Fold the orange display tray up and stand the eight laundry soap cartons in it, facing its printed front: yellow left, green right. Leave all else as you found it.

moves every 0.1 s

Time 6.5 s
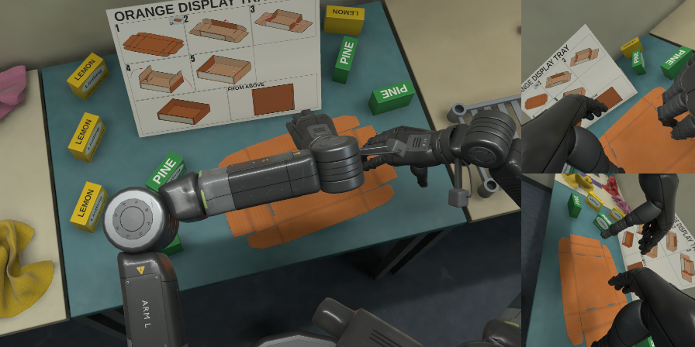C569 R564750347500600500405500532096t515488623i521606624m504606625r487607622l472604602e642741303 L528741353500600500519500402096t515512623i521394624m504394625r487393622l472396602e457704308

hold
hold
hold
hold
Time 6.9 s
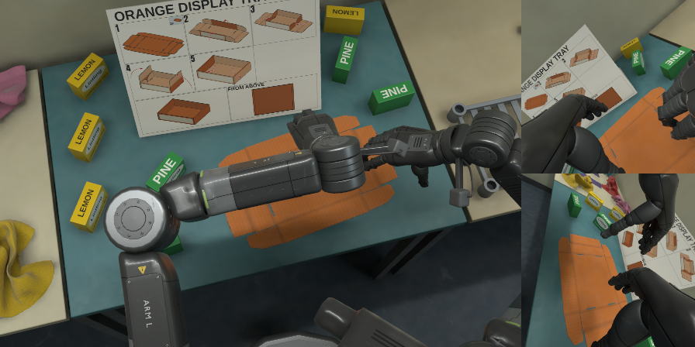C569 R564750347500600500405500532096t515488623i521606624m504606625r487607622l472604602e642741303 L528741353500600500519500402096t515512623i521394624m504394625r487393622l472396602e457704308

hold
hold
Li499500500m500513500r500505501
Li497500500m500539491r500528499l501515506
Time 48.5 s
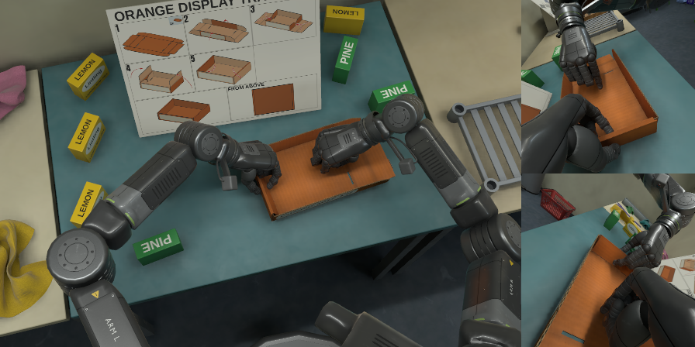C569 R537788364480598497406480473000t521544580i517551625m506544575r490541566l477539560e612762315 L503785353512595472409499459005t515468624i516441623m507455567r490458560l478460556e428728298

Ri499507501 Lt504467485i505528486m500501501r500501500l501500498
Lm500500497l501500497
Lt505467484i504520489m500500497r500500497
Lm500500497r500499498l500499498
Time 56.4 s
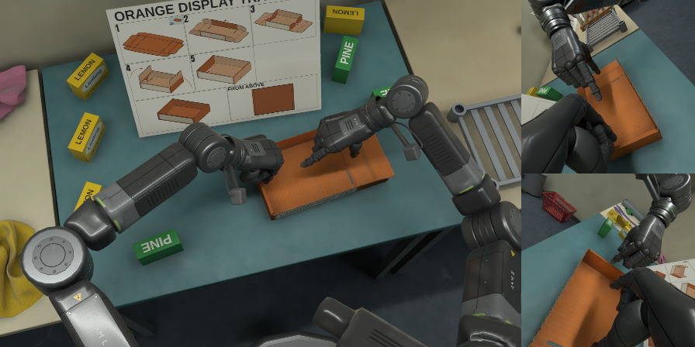C569 R537774365483598495405482473067t515490624i515600625m506544575r490541566l479539559e611756319 L504774353504600492410501457000t521456581i517452625m506457574r490460566l478461560e423716295

R506484516499506505500t500508501i499491500 L506500501503481500500e501481499
R507487522499509507500t500506500i500495499e501494503 L509501501503475500500
R508493526499511508500i500503499e502497501 L510501501504472500500
R509497527499511509500t501517500i501493501m500500498r500500498l500500499 L511502500504471500500
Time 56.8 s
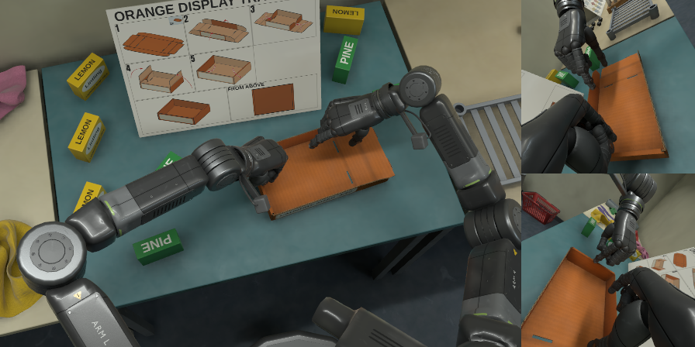C569 R539770373474596496405474484053t515500624i515593626m506544575r490541566l479539559e612754320 L507774354505600498427502432000t521456581i517452625m506457574r490460566l478461560e425706295

R509499527499511509500t500503501i501500500m500500499r500499500l501500500 L511502500504471500500
R509500527499511509500t500511501i501487500m500500498r500500499l500500499 L511502501504471500500
R509500527500511509500t500493500i500507499m500500501r500500501l500500501 L510501502504472501500
R508500527501511509500t500494499i500504499 L509500502504475501500
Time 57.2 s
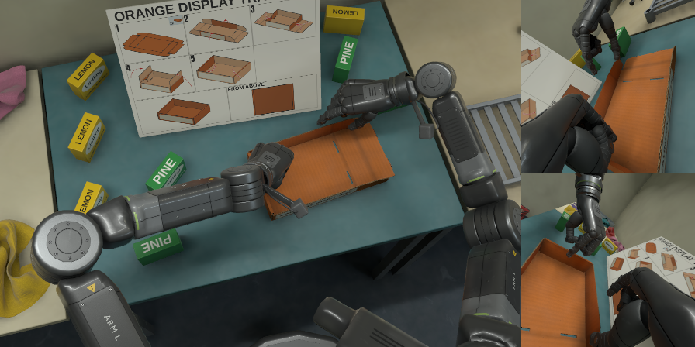C569 R543770384462592499408462499041t515509625i516586627m506544573r490540565l478539559e611755320 L511776354504600505458506410000t521456581i517452625m506457574r490460566l478461560e431703298

R508500526501511509500 L507506501503481501500
R507500525501511509500i500500499 L504521500502489500500
R506505522501509507500 L501532499
R502519516 L499532499
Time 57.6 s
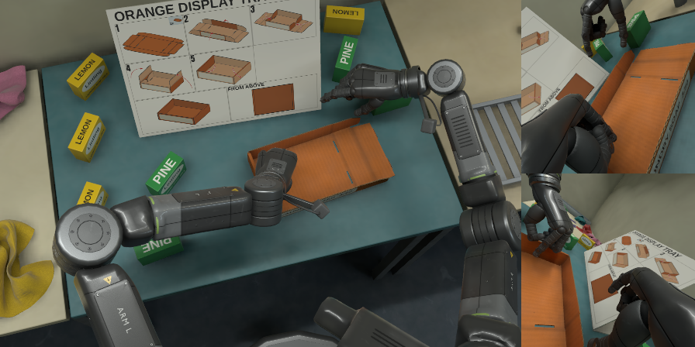C569 R545771395451587506414451511051t515502624i515591625m506544574r490540566l478539560e609756320 L513783355502600508474509404000t521456581i517452625m506457574r490460566l478461560e435709302

R501527507 L499525499e503515503
R502522494 L499519499
R505509480 L499516497
R504500465 L499516496i499496501
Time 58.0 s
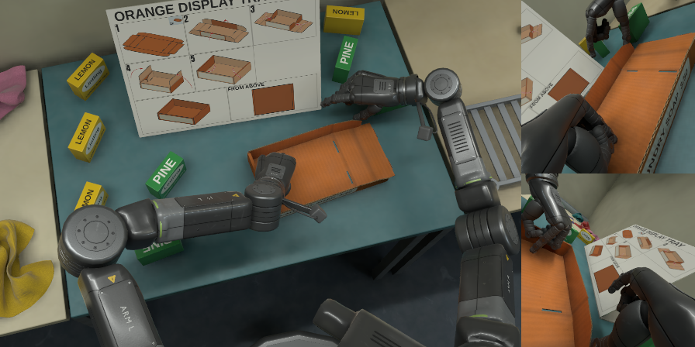C569 R546779395451587507414450512051t515502624i515591625m506544574r490540566l478539560e609760317 L513788356503599510474510404000t521456581i518456623m506457574r490460566l478461560e436713303

R496495458e532519473
R484495458e525516476 L499516496i499497501
R472498464e512513484
R463502476e497511493
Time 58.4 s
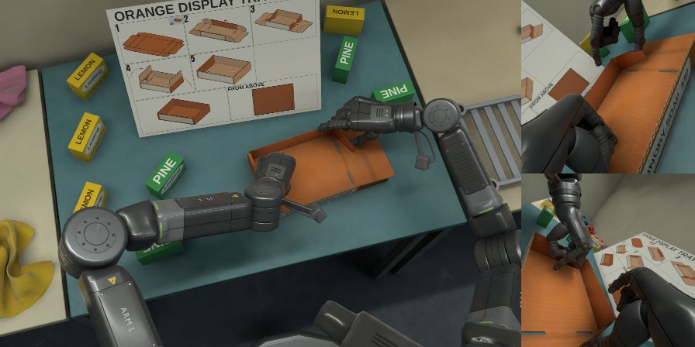C569 R542778378451587507414451512051t515502624i515591625m506544574r490540566l478539560e619766308 L513788356503599511475511404000t521457581i518457623m506457574r490460566l478461560e436714303

R460505488 Li499495502
R461507500 Li499494502
R466508509 Li499493502
R473508515 Li498490503
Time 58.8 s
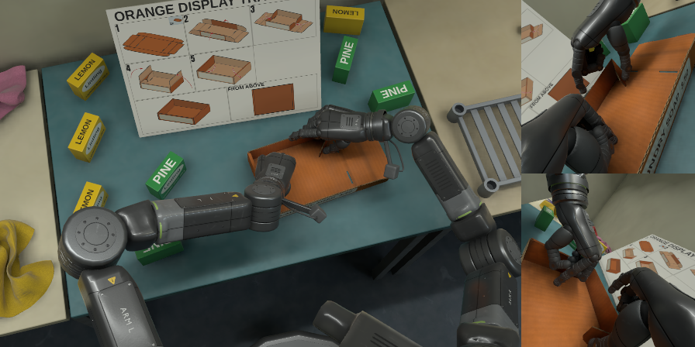C569 R528780376451587507414450512051t515502624i515591625m506544574r490540566l478539560e611769310 L513788356503599511475511404000t521457581i518457623m506457574r490460566l478461560e436714303

R484501513 Li498489504
R500488501 Li498488504
R517475490 Li498490503
R532467486
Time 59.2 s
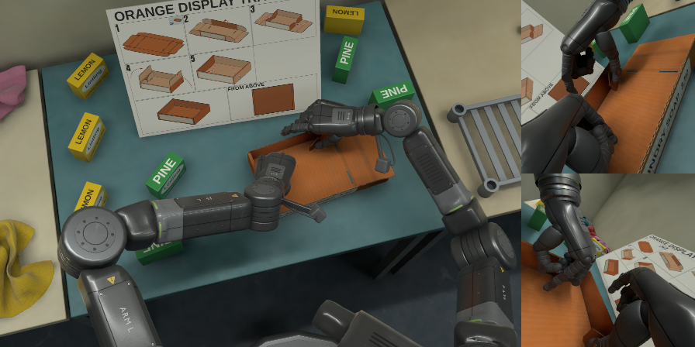C569 R525777377451587507414450512051t515502624i515591625m506544574r490540566l478539560e610768312 L513788356503599510474511404000t521456581i518456623m506457574r490460566l478461560e436713303

R541469485500498500500 Li498487504
R547478480500493500500 Li498488503
R548488474500488500500
R546495468500486500500 Li498487504
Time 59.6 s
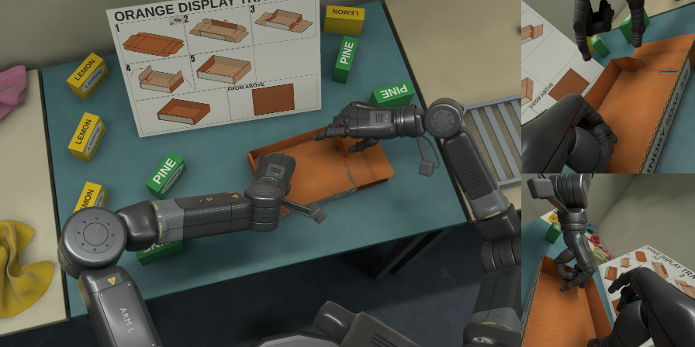C569 R541768371451587505413450507051t515502624i515591625m506544574r490540566l478539560e623764307 L513788356503599511474511404000t521456581i518455623m506457574r490460566l478461560e436713303

R542499465499485500500e529495480 Li497483505
R537505462499484500500e526496480 Li498487505
R531514466499485500500e520499481 Li498486504
R520527476499490500500 Li498486504
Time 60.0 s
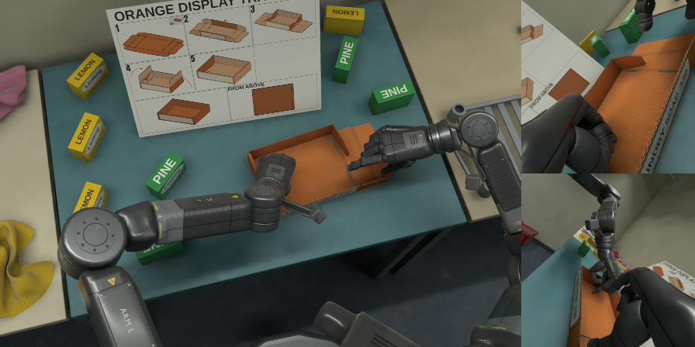C569 R557769356451587495414450490051t515502624i515591625m506544574r490540566l478539560e633763299 L513788356503599511474511404000t521456581i518454624m506457574r490460566l478461560e436714303

R508531490 Li498484504
R499523505
R491511518 Li498486504
R481502530
